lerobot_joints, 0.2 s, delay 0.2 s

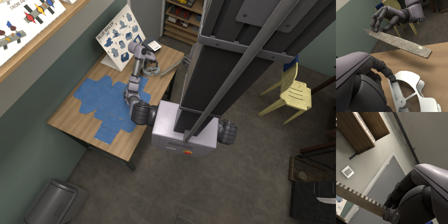R joints 31 -9 66 117 -52 -107, 664 63 903, 60 79 -10, 6 9 99, 0, tips 15 38 124, 21 52 125, 5 54 125, -12 56 122, -29 50 109. L joints 36 24 100 59 -107 -36, 558 302 884, 1 -3 -100, -52 86 -3, 46, tips 15 -4 124, 24 -88 126, 5 -44 74, -11 -40 66, -27 -38 60. Torso joints 317. Base. Camera -300 98 1940, 43 -1 -90, 20 -97 10
{"right_j1.pos": 30.9, "right_j2.pos": -9.0, "right_j3.pos": 65.8, "right_j4.pos": 116.6, "right_j5.pos": -52.0, "right_j6.pos": -107.4, "right_grip.pos": 0, "right_thumb_x.pos": 15.4, "right_thumb_y.pos": 38.2, "right_thumb_z.pos": 123.8, "right_index_x.pos": 20.9, "right_index_y.pos": 52.1, "right_index_z.pos": 124.8, "right_middle_x.pos": 5.0, "right_middle_y.pos": 54.0, "right_middle_z.pos": 124.7, "right_ring_x.pos": -11.6, "right_ring_y.pos": 56.1, "right_ring_z.pos": 121.6, "right_little_x.pos": -28.6, "right_little_y.pos": 49.6, "right_little_z.pos": 109.4, "left_j1.pos": 35.7, "left_j2.pos": 24.0, "left_j3.pos": 99.7, "left_j4.pos": 59.3, "left_j5.pos": -106.6, "left_j6.pos": -36.3, "left_grip.pos": 48, "left_thumb_x.pos": 15.0, "left_thumb_y.pos": -4.4, "left_thumb_z.pos": 124.4, "left_index_x.pos": 24.2, "left_index_y.pos": -87.9, "left_index_z.pos": 125.7, "left_middle_x.pos": 5.0, "left_middle_y.pos": -43.6, "left_middle_z.pos": 74.2, "left_ring_x.pos": -11.3, "left_ring_y.pos": -39.9, "left_ring_z.pos": 65.8, "left_little_x.pos": -27.1, "left_little_y.pos": -37.9, "left_little_z.pos": 59.8, "t1.pos": 316.9, "forward.pos": 0.0, "left.pos": 0.0, "turn_left.pos": 0.0}

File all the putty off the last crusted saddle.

{"right_j1.pos": 30.9, "right_j2.pos": -9.0, "right_j3.pos": 65.8, "right_j4.pos": 116.8, "right_j5.pos": -51.9, "right_j6.pos": -107.2, "right_grip.pos": 0, "right_thumb_x.pos": 24.7, "right_thumb_y.pos": 74.3, "right_thumb_z.pos": 103.8, "right_index_x.pos": 18.9, "right_index_y.pos": 33.2, "right_index_z.pos": 115.2, "right_middle_x.pos": 5.0, "right_middle_y.pos": 41.2, "right_middle_z.pos": 117.2, "right_ring_x.pos": -11.6, "right_ring_y.pos": 48.8, "right_ring_z.pos": 118.5, "right_little_x.pos": -28.8, "right_little_y.pos": 50.0, "right_little_z.pos": 109.4, "left_j1.pos": 33.9, "left_j2.pos": 26.6, "left_j3.pos": 100.8, "left_j4.pos": 54.2, "left_j5.pos": -100.6, "left_j6.pos": -26.8, "left_grip.pos": 53, "left_thumb_x.pos": 15.0, "left_thumb_y.pos": -1.6, "left_thumb_z.pos": 124.3, "left_index_x.pos": 24.2, "left_index_y.pos": -91.9, "left_index_z.pos": 125.7, "left_middle_x.pos": 5.0, "left_middle_y.pos": -43.9, "left_middle_z.pos": 74.2, "left_ring_x.pos": -11.7, "left_ring_y.pos": -39.9, "left_ring_z.pos": 65.9, "left_little_x.pos": -27.5, "left_little_y.pos": -38.0, "left_little_z.pos": 59.6, "t1.pos": 317.0, "forward.pos": 0.1, "left.pos": 0.0, "turn_left.pos": 0.0}
